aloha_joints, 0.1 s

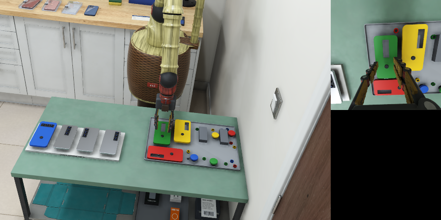R joints -12 27 33 98 0 20 7, 529 111 72, 0 0 -100, -8 100 0, 50. Torso joints 300. Base. Camera 1853 208 1220, -78 -6 -62, -14 99 9
[-0.217, 0.479, 0.579, 1.719, 0.005, 0.357, 0.130, 0.38, 0.300, 0.000, 0.000, 0.000]

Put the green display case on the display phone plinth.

[-0.219, 0.490, 0.582, 1.712, 0.004, 0.349, 0.132, 0.38, 0.300, 0.000, 0.000, 0.000]
